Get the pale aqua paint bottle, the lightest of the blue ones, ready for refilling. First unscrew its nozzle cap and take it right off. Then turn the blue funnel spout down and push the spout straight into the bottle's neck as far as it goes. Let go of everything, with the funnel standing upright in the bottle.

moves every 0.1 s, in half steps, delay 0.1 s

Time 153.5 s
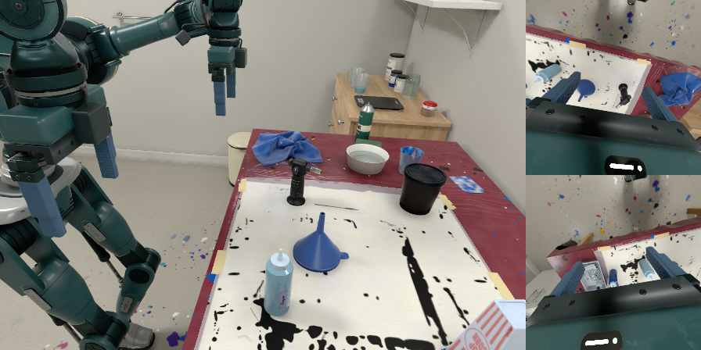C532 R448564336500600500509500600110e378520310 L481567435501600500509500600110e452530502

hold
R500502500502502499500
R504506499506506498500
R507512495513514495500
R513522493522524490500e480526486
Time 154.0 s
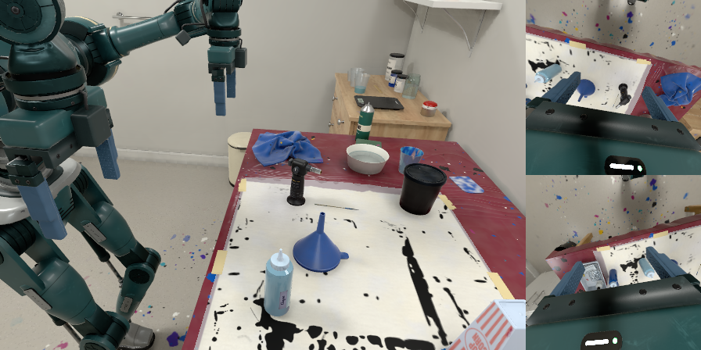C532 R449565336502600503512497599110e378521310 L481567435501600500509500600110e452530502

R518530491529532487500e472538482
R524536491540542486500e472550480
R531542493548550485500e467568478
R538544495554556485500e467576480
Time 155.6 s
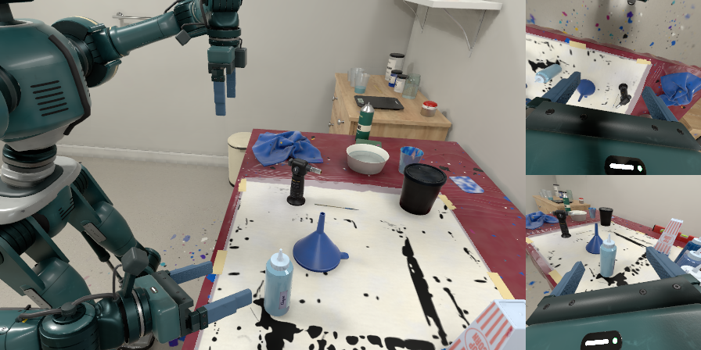C532 R492608346582515556558473423110e371591313 L481567435501600500509500600110e452530502

R531532540536516512500
R523522534527510510500
R512514521515506505500
R505506509
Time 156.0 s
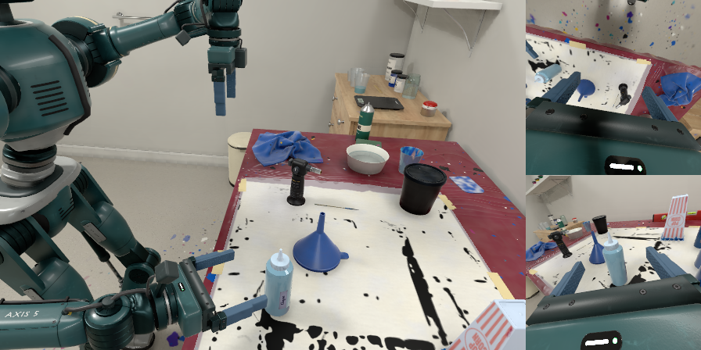C532 R498614355586509550551499414110e376601319 L481567435501600500509500600110e452530502

hold
R500500500500500500500
hold
R500500500500500500478
R511512507
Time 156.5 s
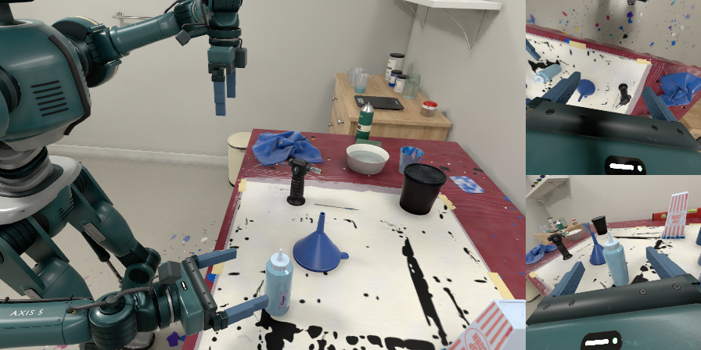C532 R499615355586509550550500413109e376601320 L481567435501600500509500600110e452530502

R524528515500500500469
R541542526
R552550532501500502500
R555546535
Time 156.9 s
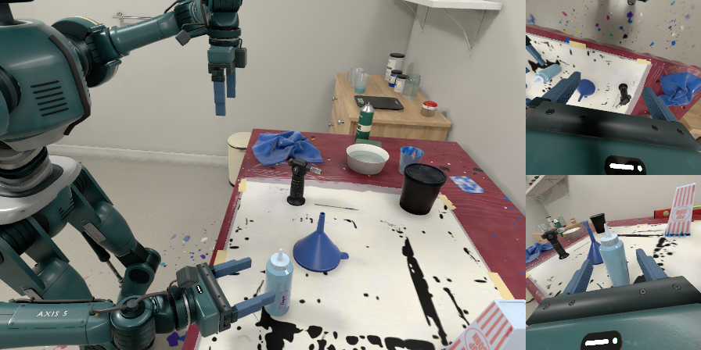C532 R505621359586508550550500413074e382606325 L481567435501600500509500600110e452530502

R555536534
R548526527
R538518523
R522508513
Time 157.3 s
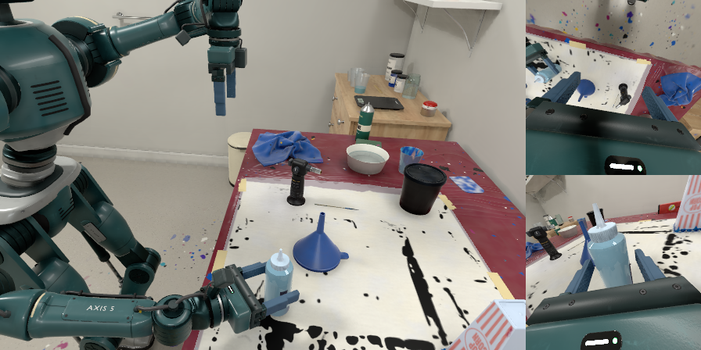C532 R517628366586509550550500413074e394611335 L481567435501600500509500600110e452530502

hold
hold
R500502500500500500460
R500502500500500500460
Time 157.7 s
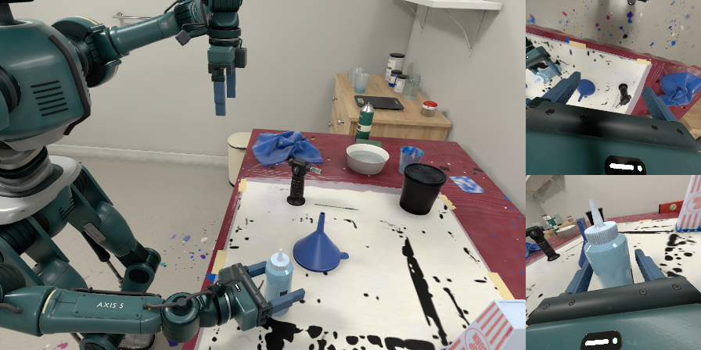C532 R518629367586509550550500413073e397611337 L481567435501600500509500600110e452530502

R500500500500500500460
R500498500500500500460
R500500500500500500460
R500500500500500500490
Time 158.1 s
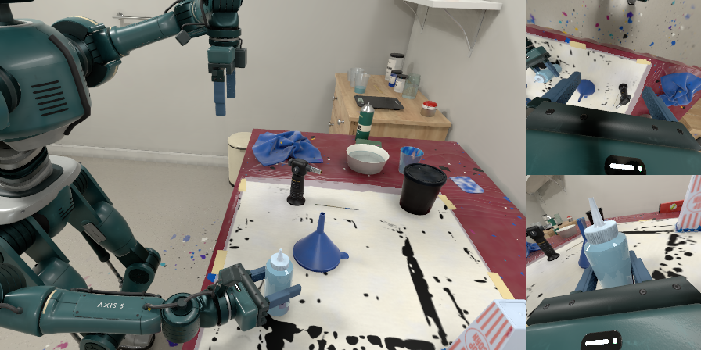C532 R519629367586509550550500413050e397611337 L481567435501600500509500600110e452530502

R500500500500500500490
R500492500500500500490
R500480500
R502462499
R502448499
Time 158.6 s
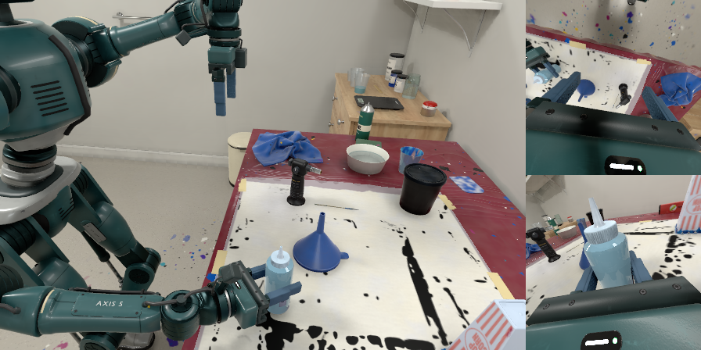C532 R518627367586509550550500413050e396610336 L481567435501600500509500600110e452530502

R500450500
R500462500
R500480500
R500492500
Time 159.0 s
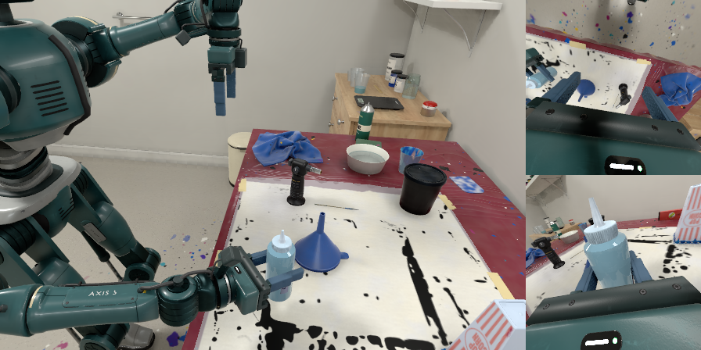C532 R519618367586509550550500413050e396605330 L481567435501600500509500600110e452530502

hold
hold
R484502521502496499500 L500500500500546500460
R466508542500490500500 L499502496500584500460
R451512560500486500500 L501516478500568500460
